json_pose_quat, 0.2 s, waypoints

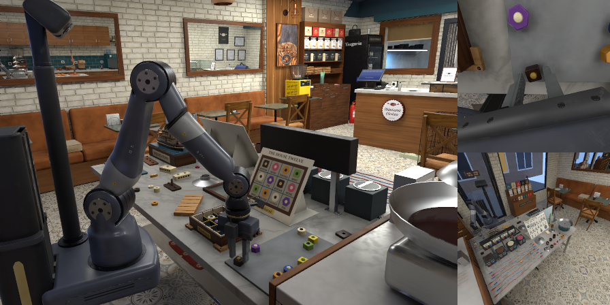R 373 -181 37, 0 0 -100, 50 -87 0, 33. Base. Camera 19 -913 561, 40 88 -26, 91 -42 -3
{"arm": {"position": [0.373, -0.181, 0.037], "rotation": [0.000, -0.966, -0.260, -0.001], "gripper": 0.033}, "base": [0.000, 0.000, 0.000]}

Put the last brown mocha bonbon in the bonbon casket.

{"arm": {"position": [0.373, -0.181, 0.034], "rotation": [0.000, -0.966, -0.259, -0.001], "gripper": 0.029}, "base": [0.000, -0.001, 0.000]}
